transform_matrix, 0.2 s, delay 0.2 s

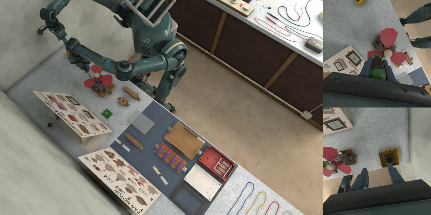R 469 -325 290, 0 1 -100, 17 -98 -1, 56. L 464 -105 250, 0 0 -100, -78 63 0, 29. Base. Camera 599 780 1422, -25 -31 -92, -77 64 0
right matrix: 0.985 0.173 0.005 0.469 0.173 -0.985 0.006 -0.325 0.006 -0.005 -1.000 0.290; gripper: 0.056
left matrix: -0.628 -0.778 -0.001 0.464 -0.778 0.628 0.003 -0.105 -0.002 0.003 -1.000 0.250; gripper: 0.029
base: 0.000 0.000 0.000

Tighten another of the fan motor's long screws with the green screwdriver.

right matrix: 0.985 0.173 0.004 0.469 0.173 -0.985 0.006 -0.325 0.005 -0.006 -1.000 0.290
left matrix: -0.801 -0.599 -0.002 0.464 -0.599 0.801 0.005 -0.105 -0.002 0.005 -1.000 0.246; gripper: 0.001
